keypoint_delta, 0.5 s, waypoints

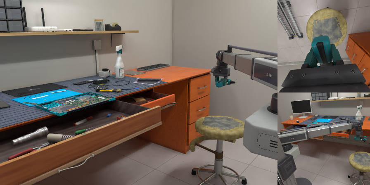R 543 351 1670, 0 100 0, -79 0 62, 40. Base. Camera 1147, 0 24 97, 100 2 0

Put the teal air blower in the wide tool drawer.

R339500403481500494524500506 B500500500
